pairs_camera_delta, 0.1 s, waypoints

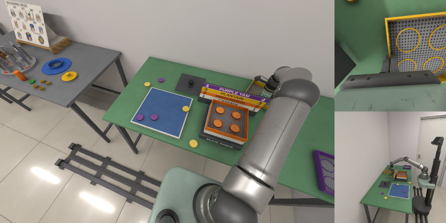R 585 -61 839, 0 57 82, 65 -63 43, 3. Base. Camera 687, 0 -56 -83

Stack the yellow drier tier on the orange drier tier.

position x=+0 y=-23 z=-33 rotation rx=+0.1 ry=+0.1 rz=+0.0 grip=-3 | base forward=+0 left=+0 turn_left=+0.0
